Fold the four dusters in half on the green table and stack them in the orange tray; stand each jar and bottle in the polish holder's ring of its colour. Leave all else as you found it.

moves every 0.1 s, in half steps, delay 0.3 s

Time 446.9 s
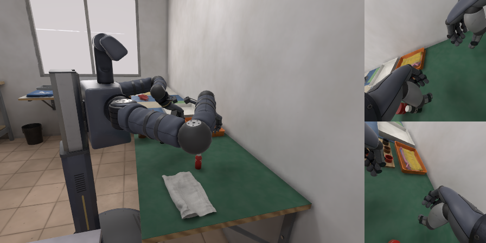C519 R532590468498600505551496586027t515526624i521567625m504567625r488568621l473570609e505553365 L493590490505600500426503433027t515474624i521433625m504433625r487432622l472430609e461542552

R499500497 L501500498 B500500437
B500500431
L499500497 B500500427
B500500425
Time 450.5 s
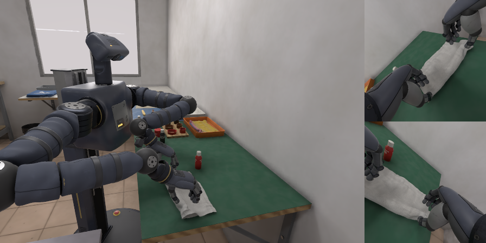C519 R502617381511599508593486534036t514522624i521572625m504572625r488573621l473575609e413559319 L483618421504600497400504496025t515473624i521433625m504433625r487433622l472431609e505564485

R500518500 L500518500e494528501
R500516500 L500516500e495528503
R500514500 L500514500e495524503
R500510500 L500510500e495522503
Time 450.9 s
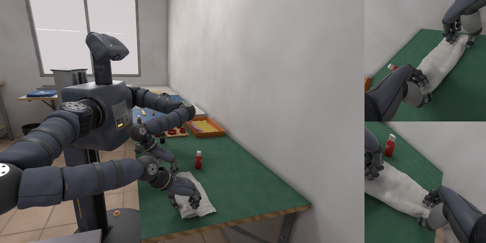C519 R502623381511599508593486534036t514522624i521572625m504572625r488573621l473575609e414561319 L483624422505600497400504496025t515473624i521433625m504433625r487433622l472431609e504571486

R500508500 L500506500500500498500e494522501
L500504500e498512502
hold
hold
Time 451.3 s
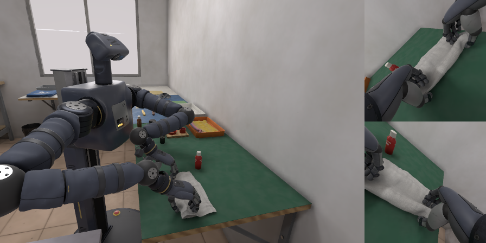C519 R502625381512599508593486534036t514522624i521572625m504572625r487573621l473575609e414561319 L484627421505600497400505496025t515473624i521433625m504433625r487433622l472431609e503576486

hold
L500502502502500500500
R502500502t501499500
L500502500
hold
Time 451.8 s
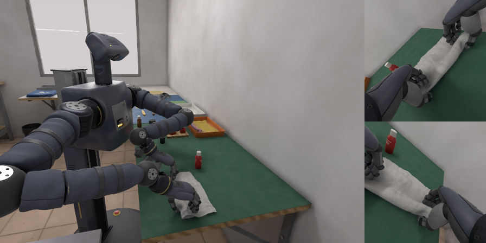C519 R502626381512599508593486534036t514522624i521572625m504572625r488573621l473575609e414562319 L483627422505600497400505496025t516473624i521433625m504433625r487433622l472431609e503577487

Lt499501501
Rt500500501
Rt500503500i500497500m500496500r500496500l500496500 Lt499497500i500504500m500504500r500504500l500504500
Rt500504500m500495500l500495500 Lt500495500i500505500m500505500r500505500l500505500
Rt500505500i500497500r500496500l500495500 Lt500494500r500505500l500505500
Rt500504500i500497500m500495500r500496500l500495500 Li500505500m500505500r500505500l500505500
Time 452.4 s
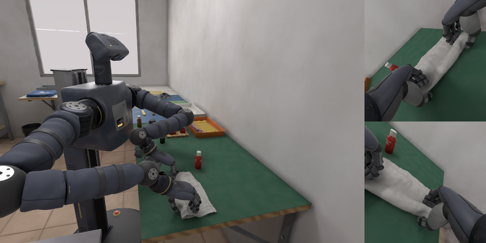C519 R502626382512599508593486534036t515521624i521572625m504572625r488572621l473575609e414562319 L483626421505600497400505496024t515473625i521433625m504434625r487433622l472431609e503577486

Rt500504500i500497500m500495500r500496500l500495500 Lt500493499i500505500m500505500r500505500l500505500
Rt500504500i500497500m500495500r500496500l500495500 Lt500492499i500505500m500505500r500505500l500505500
Rt500504500i500497500m500495500r500496500l500495500 Lt500492499i500505500m500505500r500505500l501505500
Rt500504500i500497500m500495500r500496500l500495500 Li500505500m500505500r500505500l501505500
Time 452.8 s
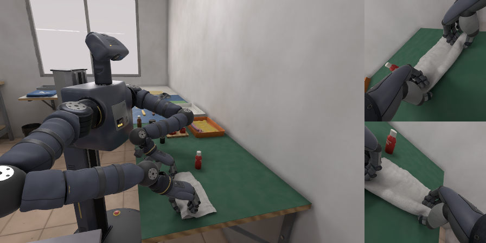C519 R502626382512599508593486534024t515527624i521567625m504564625r488566621l472567609e414562319 L483626421505600497400505497014t515469625i521441625m504441625r487441622l472439609e503577486

Rt500504500i500497500m500495500r500496500l500495500 Lt500493500i500505500m500505500r500506500l500505500
Rt500504500i500497500m500495500r500496500l500495500 Lt500494500i500506500m500506500r500506500l500505500
Rt500504500i500497501m500495500r500496500l500495500 Lt500494500i500506500m500506500r500506500l500505500
Rt500505500i500497501m500495500r500496500l500495500 Lt500491499i500507498m500506499r500505500l500505500
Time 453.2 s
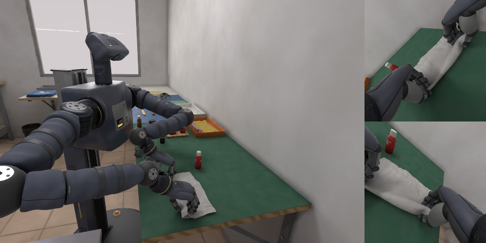C519 R502626382512599508593486534016t515531624i521564625m504559625r488562621l472562609e414562319 L484627421505600497400505496004t515464625i521445626m504445626r487446622l473444609e503577486

Rt500505500i500496500m500495500r500496500l500495500 Lt500490499m500501499
Rt499505500i500493500m500495500r500496500l500495500 Lt501479492i498512496m501506497
Rt499505500i500493500m500494500r500496500l500495500 Lt504463482i497522491m501510495
Rt499506500i500494500m500494499r500496500l501495500 Lt507450469i495531484m501516492
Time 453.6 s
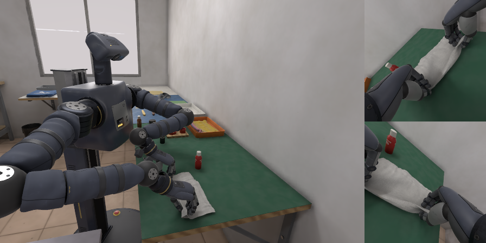C519 R502626382512599508593486534007t516535625i521561626m504554626r488557621l472556609e414562319 L484626421505600497400505496000t515462626i522447626m504450626r487453622l472450609e503576486

Rt500507499i500493499r500495500 Lt507450470
Rt500504499i500492499m500497498r500495500
Rr500495500
Rt501513496i500494498m500494497
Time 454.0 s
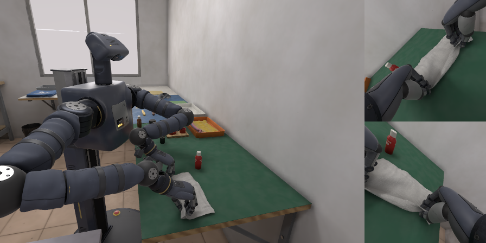C519 R502626382512599508593486534002t515536626i521554626m504552627r487551621l473549609e414562319 L483626421505600497400505496000t515461626i522448626m505451626r487453622l472451609e503577486

Rt503531488i499487494m501489495
Rt506546475i498479489m501485492r500499500
Rt507550470i497476486m502483490
Rt507550470i497476487m501482490
